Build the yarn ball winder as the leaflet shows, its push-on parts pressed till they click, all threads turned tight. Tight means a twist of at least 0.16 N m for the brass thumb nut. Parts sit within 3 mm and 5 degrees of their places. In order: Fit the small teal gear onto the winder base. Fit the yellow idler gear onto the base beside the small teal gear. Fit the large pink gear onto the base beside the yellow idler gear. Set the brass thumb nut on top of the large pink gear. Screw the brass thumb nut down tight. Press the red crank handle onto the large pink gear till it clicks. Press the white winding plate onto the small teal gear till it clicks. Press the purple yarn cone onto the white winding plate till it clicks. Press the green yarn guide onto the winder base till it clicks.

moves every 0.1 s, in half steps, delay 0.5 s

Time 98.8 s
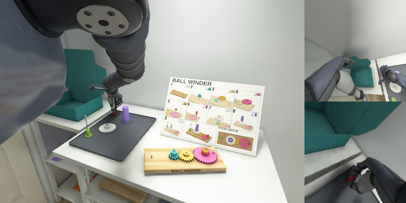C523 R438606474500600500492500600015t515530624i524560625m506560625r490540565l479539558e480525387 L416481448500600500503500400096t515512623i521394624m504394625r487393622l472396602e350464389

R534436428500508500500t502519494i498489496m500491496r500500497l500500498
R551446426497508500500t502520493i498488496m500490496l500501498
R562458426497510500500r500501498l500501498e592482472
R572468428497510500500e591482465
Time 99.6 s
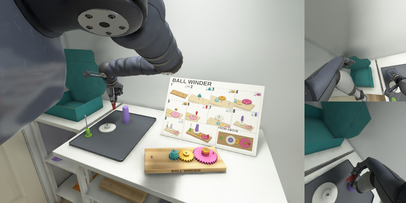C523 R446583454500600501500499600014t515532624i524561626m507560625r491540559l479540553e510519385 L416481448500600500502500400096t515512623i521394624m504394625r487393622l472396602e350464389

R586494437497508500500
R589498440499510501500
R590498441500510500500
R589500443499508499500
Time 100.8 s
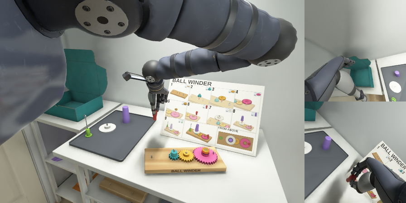C523 R505577411500600500522500598014t515532624i524561626m507560625r490543556l478542551e560502340 L416481448500600500502500400096t515512623i521394624m504394625r487393622l472396602e350464389

R591516448500508500500
R590520450500510500500
R590522453500510500500
R582524456499508499500e500478467
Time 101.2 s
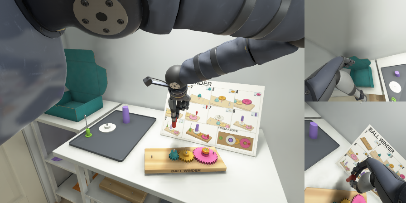C523 R523579400500600500528500596014t515532624i524561626m507560625r490543556l478542551e565494327 L416481448500600500502500400096t515512623i521394624m504394625r487393622l472396602e350464389

R571524462499508499500
R551522475
R529520484
R512512495
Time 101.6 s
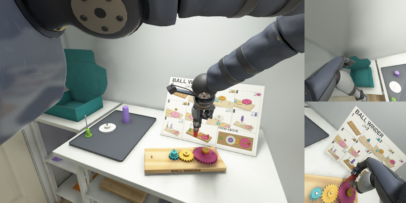C523 R545584388500600500535500594014t515532624i524561626m507560625r490543556l478542551e566481313 L416481448500600500503500400096t515512623i521394624m504394625r487393622l472396602e350464389

R501504499
hold
hold
hold
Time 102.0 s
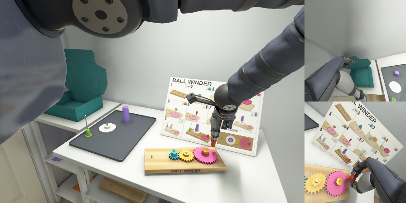C523 R557589382501600500538500592014t515532624i524561626m507560625r490543556l478542551e566480310 L416481448500600500502500400096t515512623i521394624m504394625r487393622l472396602e350464389

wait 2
R496512498506500492500
R494524497512500486500
R494522500509500489500
R497516500506500495500
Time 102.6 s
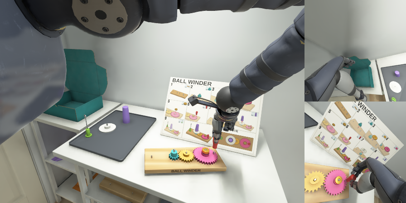C523 R558590382501600500538500592014t515532624i524561626m507560625r490543556l478542551e566480311 L416481448500600500503500400096t515512623i521394624m504394625r487393622l472396602e350464389

R499514499
R499514499
R500516500
R500516500
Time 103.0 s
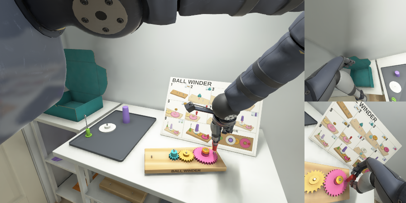C523 R557593382507600505538492592014t515532624i524561626m507560625r490543556l478542551e566483313 L416481448500600500503500400096t515512623i521394624m504394625r487393622l472396602e350464389

hold
hold
R500514500t502523491i498487495m499489494
R500524500t502528489i498485494m499486493
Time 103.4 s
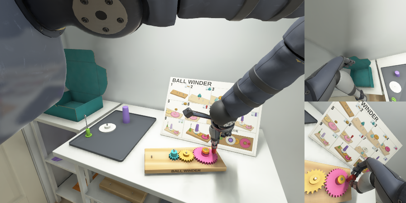C523 R557597382508599507538491592014t515532624i524561626m507560625r490543556l478542551e566485315 L416481448500600500503500400096t515512623i521394624m504394625r487393622l472396602e350464389

R500530497t503528488
R500534497t504529488i497485494
R496524498
R497514500
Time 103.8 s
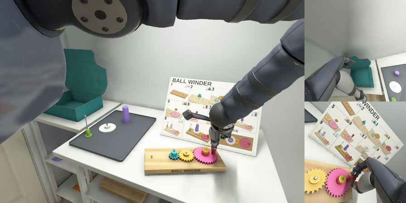C523 R557598382509599507538490592013t515532624i524560626m507560625r490543556l478542551e566486316 L416481448500600500502500400096t515512623i521394624m504394625r487393622l472396602e350464389

R497508500
R497504500
R497504500
R497504500
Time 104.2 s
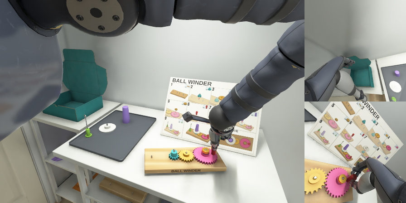C523 R557599382509599508538489592012t514534623i525561625m507561625r490543556l478542551e566487317 L415481447500600500502500400096t515512623i521394624m504394625r487393622l472396602e350464389

hold
R497504500
R497502500
R497496500
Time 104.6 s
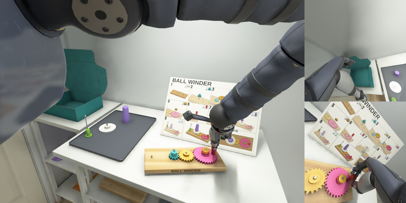C523 R557598382509599507538491592013t515533623i525561625m507561625r490543556l478542551e566486316 L416481448500600500503500400096t515512623i521394624m504394625r487393622l472396602e350464389

R497490500
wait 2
R497492500
hold
R497494500
R497498500
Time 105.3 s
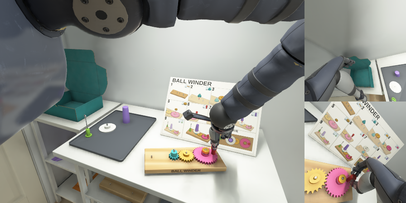C523 R557598381508599506538491592013t515533623i525561625m507561625r490543556l478542551e566486316 L416481448500600500503500400096t515512623i521394624m504394625r487393622l472396602e350464389

R497502500t502522492i497488496m499488495
Rt501507498i499496499m500496499
Rt500499500i500501500m500501500
Rt500498500i500502500m500502500
Rt500497500i500503500m500503500
R499498499t501496500i500504500m500504500
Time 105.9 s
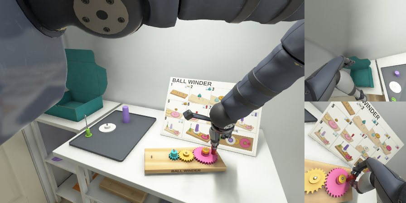C523 R557598382508599507538491592013t514533623i525561625m507561625r490543556l478542551e566486316 L416481448500600500502500400096t515512623i521394624m504394625r487393622l472396602e350464389

R499492499t501491500i500510499m500510499r500498504l500498503
R499476501t501492501i499508500m500510499r500499504l501497505
R493466504t500497501i499503500m500503500r500498507l501498506
R465470516499500501500t500495500i499504500m499503500
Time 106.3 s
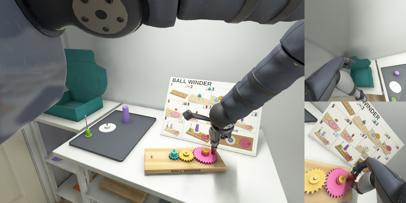C523 R557598382508599507538491592018t514531624i525563626m507564626r490543556l478542551e566486316 L416481448500600500502500400096t515512623i521394624m504394625r487393622l472396602e350464389

R437478532t500496500r500500503l500500504
R418488541499500501500r500500502l500500502
R411496545497500503500m500501500r500500502
R409502546l500500501
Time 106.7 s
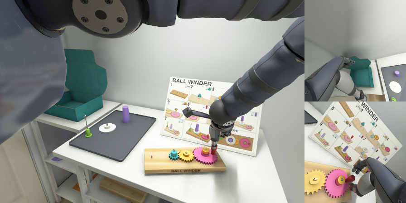C523 R556593382508599507538491592036t515522624i524572626m507574625r490541561l479539555e566484314 L416481448500600500503500400096t515512623i521394624m504394625r487393622l472396602e350464389

R409502546499500501500r500500501
R408504545r500500501
R408504545499500501500e477548576
R408506545e470548580
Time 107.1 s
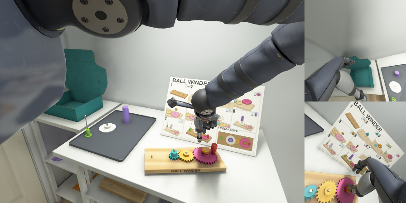C523 R542590389507600505538492592042t515519624i524575625m506575625r490541564l478539559e566487317 L416481448500600500503500400096t515512623i521394624m504394625r487393622l472396602e350464389

R408506547499500501500e463550578
R409508546e457546578
R409508546500500503500
R409508546
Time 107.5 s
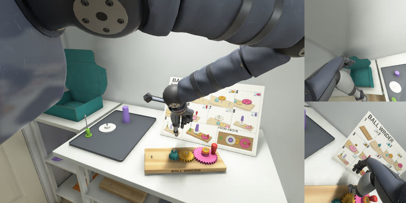C523 R522591399506600504538494592042t515518624i524575625m506575625r490540566l478539560e563498331 L416481448500600500503500400096t515512623i521394624m504394625r487393622l472396602e350464389

R408508545499500501500
R409508543499500501500e434534567
R409508546500500503500e430530562
R409510546e427530557
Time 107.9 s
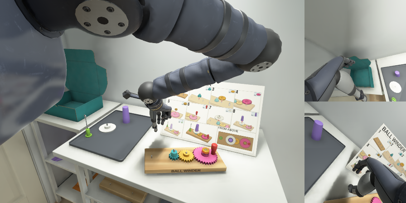C523 R501593409505600503538495592042t515518624i524575625m506575625r490540566l478539560e555508348 L416481448500600500503500400096t515512623i521394624m504394625r487393622l472396602e350464389

R409512543499500501500e423528552
R409512543e419524548
R409510546500500503500e416522542
R408512545e414520536
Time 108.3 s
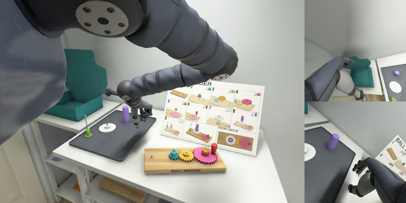C523 R478595420503600502539497592042t515518624i524575625m506575625r490540566l478539560e538519367 L416481448500600500503500400096t515512623i521394624m504394625r487393622l472396602e350464389

R412514543e411518531
R419514539499500501500e416514524
R431512534e426510517
R449512525e446506509
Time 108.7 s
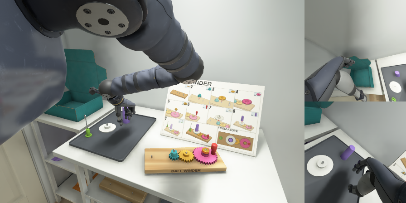C523 R458598430502600501539499592042t515518624i524575625m506575625r490540566l478539560e519525378 L416481448500600500503500400096t515512623i521394624m504394625r487393622l472396602e350464389

R470510514
R487506507
hold
hold
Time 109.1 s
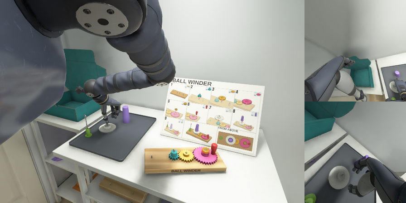C523 R440601439501600500539500592042t515518624i524575625m506575625r490540566l478539560e500528383 L416481448500600500503500400096t515512623i521394624m504394625r487393622l472396602e350464389

hold
hold
hold
hold
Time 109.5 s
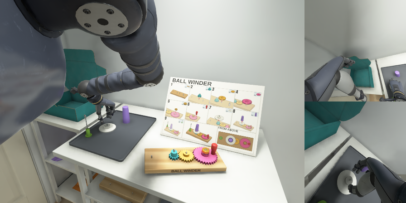C523 R435602441501600500539500592042t515518624i524575625m506575625r490540566l478539560e495529384 L416481448500600500503500400096t515512623i521394624m504394625r487393622l472396602e350464389

R503516497
R504534496
R504538496
R501534499501498501500
R499530499
R500520500t500504500i500496500m500496500
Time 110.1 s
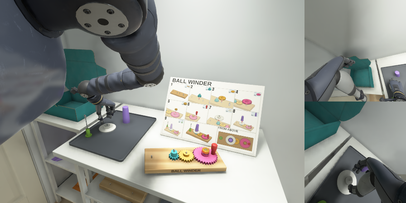C523 R435602441501600500539500592042t515518624i524575625m506575625r490540566l478539560e495529384 L416481448500600500503500400096t515512623i521394624m504394625r487393622l472396602e350464389

R500510500t500505500i500495500m500495500
R500504500i500495500m500495500
Rt500504500i500495500m500495500
Rt500504500i500495500m500498500
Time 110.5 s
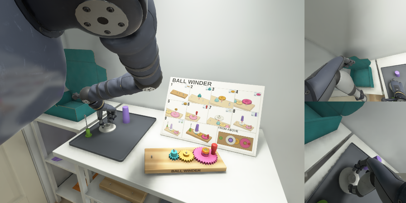C523 R436611440500600500538500593042t515518624i524575625m506575625r490540566l478539560e493533382 L416481448500600500503500400096t515512623i521394624m504394625r487393622l472396602e350464389

Rt500505500i500499500m500501500
Rt500505500i500501500m500501500
Rt500506500
R501504499t501506500
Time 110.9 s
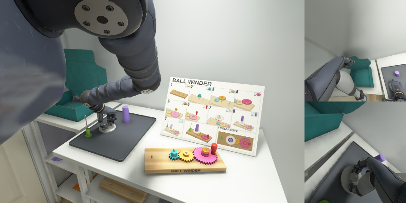C523 R436612440500600500538500593035t515521624i524571625m506571625r490540566l478539560e493533381 L416481448500600500503500400096t515512623i521394624m504394625r487393622l472396602e350464389

Rt501507500
Rt501507500
hold
Rt501509499
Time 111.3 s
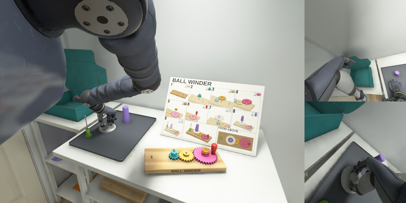C523 R436612440500600500538500593031t514524625i524570626m506571626r490540566l478539560e493533381 L416481448500600500503500400096t515512623i521394624m504394625r487393622l472396602e350464389

Rt501510499
Rt501510499
Rt501508497i499495499m500495498
Rt502518493i499488497m500489496r500500497l501500498
Rt503527489i498483496m500484495
R501502499t503529488i498483495m500484494r500500497l501500497
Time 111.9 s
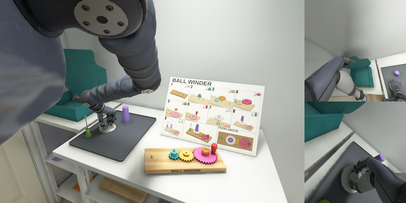C523 R436612440500600500538500593029t514528626i524571626m506572626r490540566l478539560e493533381 L416481448500600500503500400096t515512623i521394624m504394625r487393622l472396602e350464389

R506486495i497485496m500485495r500500497
R516470488r500500497l501500498e530484505
R538460473r500500497l500500498e557478502
R560460456e580482492
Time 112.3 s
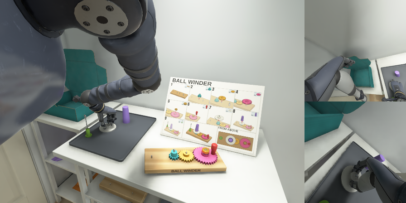C523 R436612440500600500538500593025t515531625i524571626m506572625r490540565l478539559e493533381 L416481448500600500503500400096t515512623i521394624m504394625r487393622l472396602e350464389

R574464445r500500497l500500498e593484480
R579468441e594480473
R582470438i498485496r500501498l500501498e592476467
R583472440e589474461
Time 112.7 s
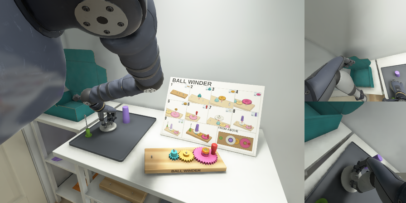C523 R438609439500600500538500593023t515532624i524569625m506571625r490540561l479539556e496532382 L416481448500600500503500400096t515512623i521394624m504394625r487393622l472396602e350464389

R582476438e585474454
R582478438r499501499l500501499e581472449
R582480438e577468445
R583482440e575464439
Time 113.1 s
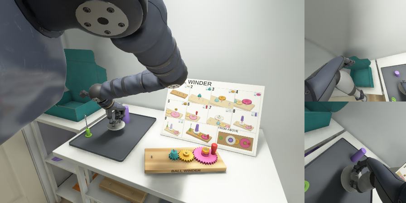C523 R453601428500600501538499593023t515532624i524569625m506571625r490540558l479540553e516528378 L416481448500600500502500400096t515512623i521394624m504394625r487393622l472396602e350464389

R583482440r500501499l500501499
R583484437
R583488437
R583490437
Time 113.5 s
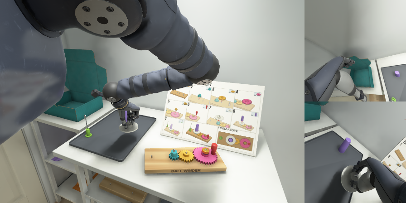C523 R471596414500600501538499593023t515532624i525569625m506571625r490541557l478541552e535522368 L416481448500600500503500400096t515512623i521394624m504394625r487393622l472396602e350464389

R583494437
R582500438
R573508443
R563514453
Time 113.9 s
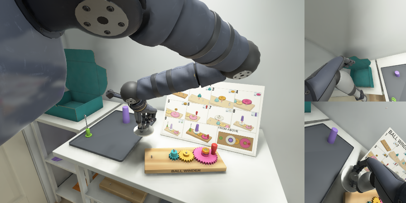C523 R492591399500600501538499593023t515532624i525569625m506571625r490542556l478542551e555510348 L416481448500600500502500400096t515512623i521394624m504394625r487393622l472396602e350464389

R542520469
R522524485
R509516495
hold
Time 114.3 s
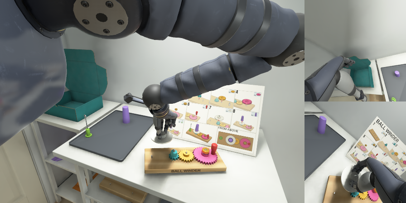C523 R510591385500600501538499593023t515532624i525569625m506571625r490542556l478542551e563499330 L416481448500600500502500400096t515512623i521394624m504394625r487393622l472396602e350464389

hold
hold
hold
hold
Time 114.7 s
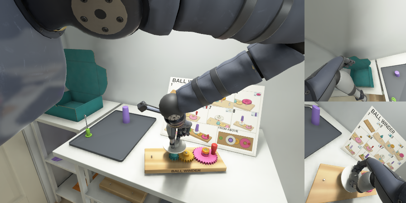C523 R518595380500600501538499593023t515532624i525569625m506571625r490542556l478542551e564496326 L416481448500600500503500400096t515512623i521394624m504394625r487393622l472396602e350464389

hold
R496504498
R494510497
R496514496
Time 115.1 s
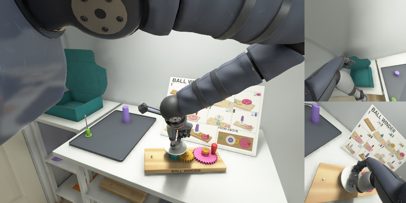C523 R518595379500600500538500593023t515532624i525569625m506571625r490542556l478542551e564496326 L416481448500600500503500400096t515512623i521394624m504394625r487393622l472396602e350464389

R499514499
R500514500
R500514500
R499510499
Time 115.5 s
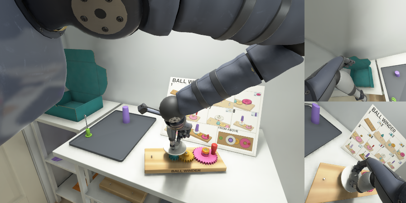C523 R518596379500600500538500593023t515532624i525569625m506571625r490542556l478542551e564497326 L416481448500600500503500400096t515512623i521394624m504394625r487393622l472396602e350464389

hold
hold
hold
R500512500
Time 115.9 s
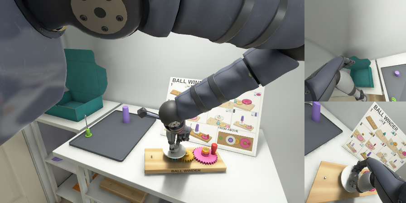C523 R518600379500600500538500593023t515532624i525569625m506571625r490542556l478542551e564499328 L416481448500600500503500400096t515512623i521394624m504394625r487393622l472396602e350464389

R500522500
R499528499e495512518
R499532499e492518518
R500526500
R501516499
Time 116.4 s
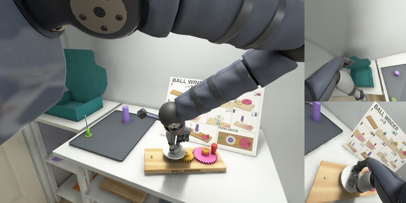C523 R518600379500600501538499592023t514532624i525569625m506571625r490542556l478542551e564500328 L416481448500600500502500400096t515512623i521394624m504394625r487393622l472396602e350464389

R501508499
R500502500
hold
R500500500500500500500
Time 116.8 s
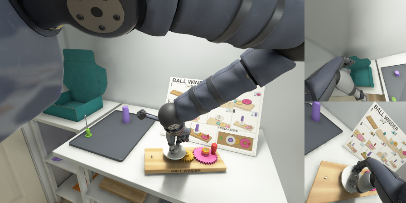C523 R517600379500600501538499592023t513532624i524569625m506571625r490542556l478542551e563500329 L415481447500600500502500400096t515512623i521394624m504394625r487393622l472396602e350464389

hold
hold
Rt503523492i498490497m500489496
Rt501508498i499496499m500496499
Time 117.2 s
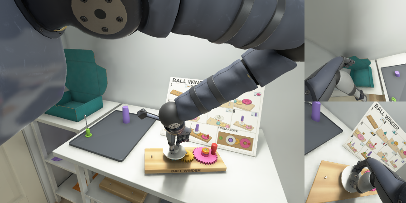C523 R518600379500600500538500592023t514532624i525569625m506571625r490542556l478542551e564499329 L416481448500600500503500400096t515512623i521394624m504394625r487393622l472396602e350464389

Rt500499500i500501500m500501500
R500498500t500498500i500502500m500502500
R499496499t500497500i500503500m500503500
R500492500t500497500i500504500m500504500
R500478500t501488500i499508500m500508500r500500503l501498502
R497462503t501492500i499503500m500504500r500499504l501497504
